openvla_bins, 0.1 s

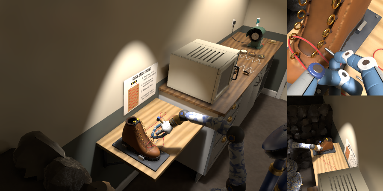R 63 264 1653, -76 56 34, 29 -17 94, 12, tips 0 28 101, 4 4 146, -7 3 146. Base. Camera 2038, 5 -84 -54

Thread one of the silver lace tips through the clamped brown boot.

128 129 127 133 133 128 0 128 128 128 128 128 128 128 128 128 128 128 128
